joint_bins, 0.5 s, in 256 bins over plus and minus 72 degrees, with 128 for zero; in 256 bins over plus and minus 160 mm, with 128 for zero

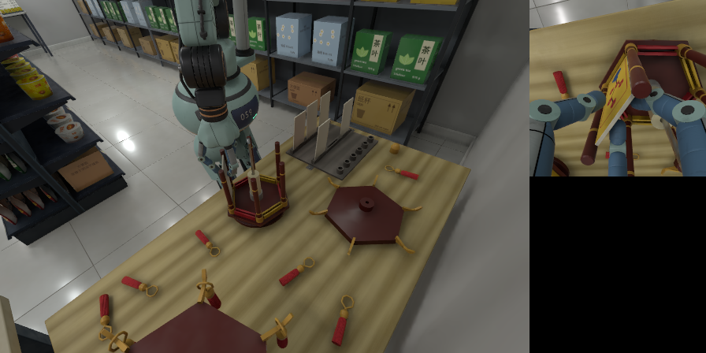R joints 46 30 125 3 22 -91, 268 -296 156, -2 -3 -100, 73 68 -3, 28, tips 0 -22 146, 19 11 146, -19 11 146. Torso joints 318. Base. Camera 649 -595 562, -47 55 -69, 81 58 -8

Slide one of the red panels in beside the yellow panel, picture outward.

128 120 128 127 136 129 50 128 128 128 128 128 128 128 128 128 128 128 128 128
